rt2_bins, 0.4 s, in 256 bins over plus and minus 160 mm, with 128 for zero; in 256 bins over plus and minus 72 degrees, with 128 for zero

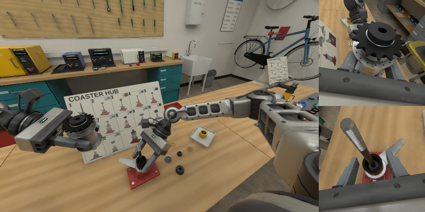R 336 -72 88, -18 74 -65, 97 24 0, 57. L 390 43 235, -37 -85 -37, -92 40 0, 48. Base. Camera 119 -40 475, 74 -38 -56, -45 -89 0

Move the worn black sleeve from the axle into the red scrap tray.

0 128 127 128 128 128 128 196 128 128 128 128 128 128 167 128 128 128
